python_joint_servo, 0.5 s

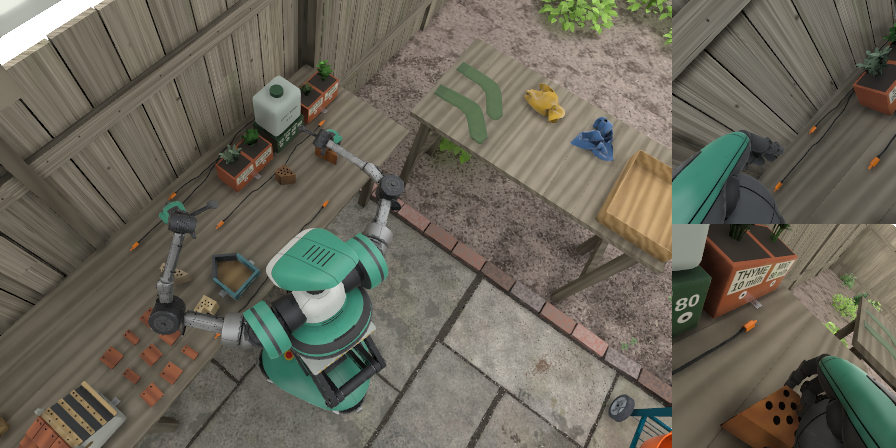R joints 108 61 -85 82 -127 91 -97, 639 -453 61, 1 1 -100, 44 -90 -1, 44, tips 16 7 122, 15 88 123, 6 44 71, -9 40 62, -22 39 55. L joints 118 49 -46 100 76 -115 42, 512 235 341, 0 0 -100, -100 0 0, 96, tips 15 12 123, 21 -106 124, 4 -106 125, -13 -107 122, -28 -104 102. Torso joints 122. Base. Camera -208 286 1678, 29 -31 -91, -59 -80 8
right.servo_j([1.877, 1.056, -1.484, 1.434, -2.214, 1.588, -1.686])
right.gripper.move(0.044)
right.move_thumb(0.016, 0.007, 0.122)
right.move_index(0.015, 0.088, 0.123)
right.move_middle(0.006, 0.044, 0.071)
right.move_ring(-0.009, 0.040, 0.062)
right.move_little(-0.022, 0.039, 0.055)
left.servo_j([2.061, 0.856, -0.806, 1.749, 1.329, -2.011, 0.725])
left.gripper.move(0.096)
left.move_thumb(0.015, 0.012, 0.123)
left.move_index(0.021, -0.106, 0.124)
left.move_middle(0.004, -0.106, 0.125)
left.move_ring(-0.013, -0.107, 0.122)
left.move_little(-0.028, -0.104, 0.102)
torso.move(0.122)
base.move(0.000, 0.000, 0.000)

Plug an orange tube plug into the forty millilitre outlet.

right.servo_j([1.986, 0.988, -1.493, 1.439, -2.176, 1.729, -1.645])
right.gripper.move(0.046)
right.move_thumb(0.015, 0.005, 0.123)
right.move_index(0.015, 0.087, 0.123)
right.move_middle(0.006, 0.044, 0.074)
right.move_ring(-0.010, 0.040, 0.065)
right.move_little(-0.021, 0.038, 0.059)
left.servo_j([2.062, 0.856, -0.805, 1.748, 1.329, -2.011, 0.724])
